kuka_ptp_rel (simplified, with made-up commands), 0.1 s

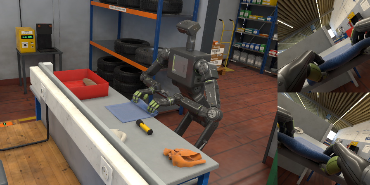R joints 12 40 -69 130 -50 -69 87, 390 -80 873, 64 17 -75, 76 -1 65, 13, tips 16 36 122, 21 63 125, 4 65 124, -13 63 122, -28 64 109. L joints 13 39 -69 130 -48 -69 86, 386 72 874, 63 -18 -76, -77 0 -64, 13, tips 15 -30 125, 21 -57 126, 4 -59 126, -13 -54 122, -28 -55 109. Torso joints 430. Base. Camera 1439 1481 1670, -52 -78 -36, -84 53 8

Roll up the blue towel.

R: PTP_REL {A1 2.07, A2 -0.38, A3 1.30, A4 1.50, A5 7.23, A6 -2.50, A7 -3.10}
R: GRIP(0.0)
R: SET_thumb({thumb_x 0.1, thumb_y 1.4, thumb_z -0.2})
R: SET_little({little_x -0.2, little_y -1.7, little_z 0.0})
L: PTP_REL {A1 2.01, A2 -0.59, A3 1.61, A4 1.38, A5 7.48, A6 -2.50, A7 -3.20}
L: GRIP(0.0)
L: SET_thumb({thumb_x 0.1, thumb_y -3.7, thumb_z -1.2})
L: SET_index({index_x 0.1, index_y 1.7, index_z -0.5})
